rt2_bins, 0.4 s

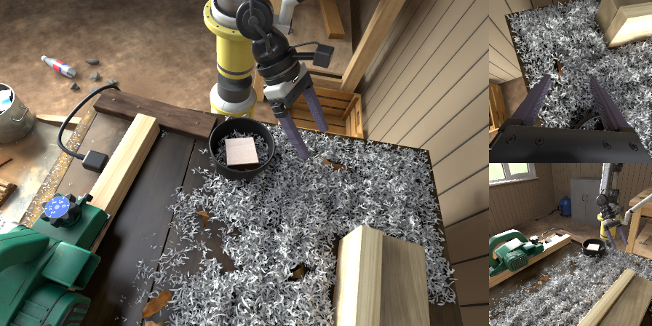R 344 202 873, 30 59 -75, 90 -44 1, 68. Camera 680 86 1320, -50 -1 -87, -15 99 8

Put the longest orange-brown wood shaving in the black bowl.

0 121 154 126 127 131 178 39
